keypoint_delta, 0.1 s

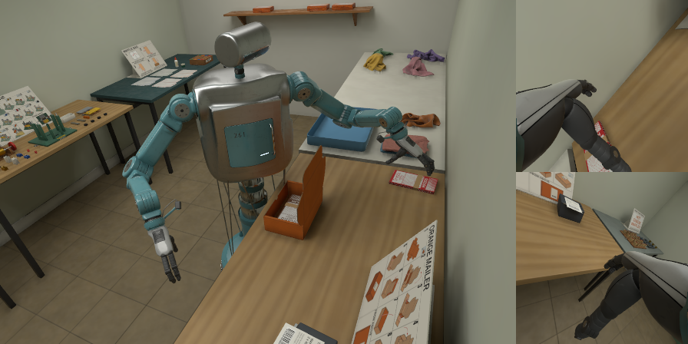R -347 824 738, 16 99 -1, 24 -5 -97, 96, tips 16 -20 119, 21 113 120, 4 114 121. L 525 771 1100, -2 100 1, -82 -2 58, 96, tips 15 32 111, 21 -125 111, 4 -126 112. Base. Camera 1686, -5 55 83, 100 9 0

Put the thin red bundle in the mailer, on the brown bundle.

R500500500t499500500i500500500m500500500 L515514517482498473511501530t500500500i500500500m500500500 B500500500
